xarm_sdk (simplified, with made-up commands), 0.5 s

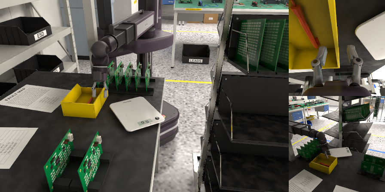R 483 -584 66, 23 -23 -94, 71 70 0, 38. Camera 1288 -951 548, -69 53 -49, 61 79 0
arm.set_servo_cartesian([483.2, -584.0, 65.6, -179.9, 19.1, 134.6])
arm.set_gripper_position(461)

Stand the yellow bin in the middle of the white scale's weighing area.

arm.set_servo_cartesian([483.1, -584.0, 53.5, -179.9, 19.2, 134.6])
